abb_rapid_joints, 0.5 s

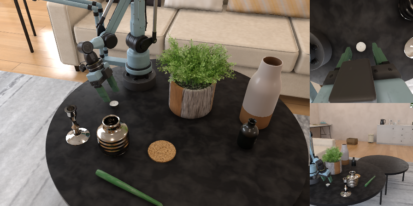R joints 36 -3 142 21 101 -116, 206 -56 489, 5 40 -92, 99 -14 -1, 64. Camera 1006 341 1159, -75 -20 -63, -25 97 0
MoveAbsJ [35.7,-3.1,141.5,21.0,101.3,-115.8], vmax, fine, tool0;
g_MoveTo 64.0;

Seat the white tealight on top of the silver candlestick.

MoveAbsJ [36.1,-0.3,144.9,20.9,101.8,-118.1], vmax, fine, tool0;
